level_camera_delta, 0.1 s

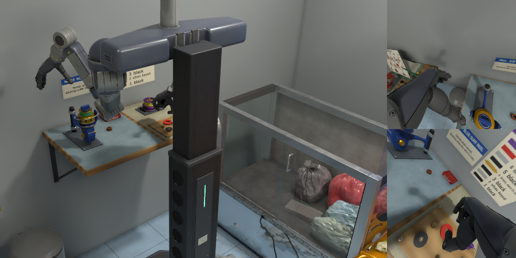R -119 920 1874, -1 100 0, -87 -1 50, 29, tips 16 16 107, 16 77 108, 6 43 74, -10 40 66, -21 39 60. L -538 686 1654, 16 96 24, 98 -14 -11, 96, tips 15 12 123, 21 -106 124, 4 -106 125, -13 -107 122, -28 -104 102. Base. Camera 987, 1 47 88, 100 -2 0

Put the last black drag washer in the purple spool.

R516513467499484500501t500499500i500500500m500500500r500500500l500500500 L500500500 B500500500
